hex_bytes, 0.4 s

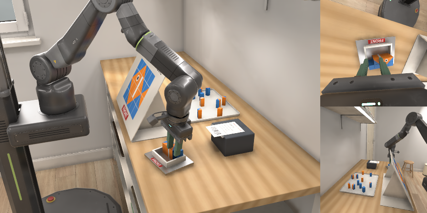R 24 591 912, -10 98 17, -52 -20 83, 31. Base. Camera 650, -1 43 90, 100 3 0

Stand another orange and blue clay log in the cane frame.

7C784C789800800800B72800800800
